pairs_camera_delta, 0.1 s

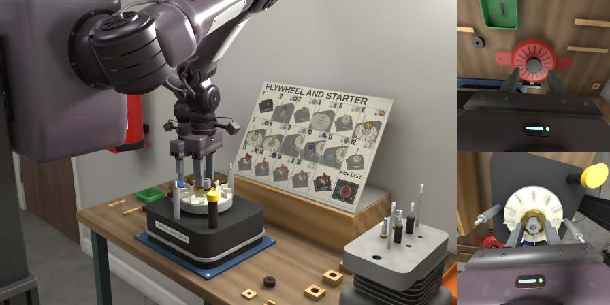R -61 66 1181, 0 95 30, -46 27 -84, 42. L -123 72 1452, 0 95 31, 71 -22 67, 56. Base. Camera 598, 0 -95 -30

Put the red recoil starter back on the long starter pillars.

R: position x=+0 y=-1 z=+0 rotation rx=-0.1 ry=-25.3 rz=-8.0 grip=-26 | L: position x=+0 y=+0 z=+0 | base forward=+0 left=+0 turn_left=+0.0
